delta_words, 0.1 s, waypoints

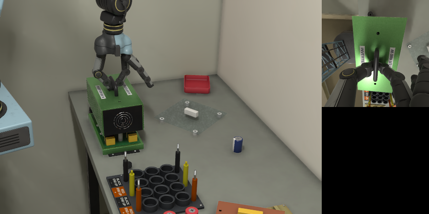R -139 740 1536, -4 100 -1, 95 4 30, 0, tips 0 -8 174, 30 115 164, 0 2 176, -30 115 164. Base. Camera 922, 1 47 88, 100 -2 0

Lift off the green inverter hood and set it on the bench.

R right 1 up 83 tipaway 0t500513493i500490507m500480489r500490507 B500500500
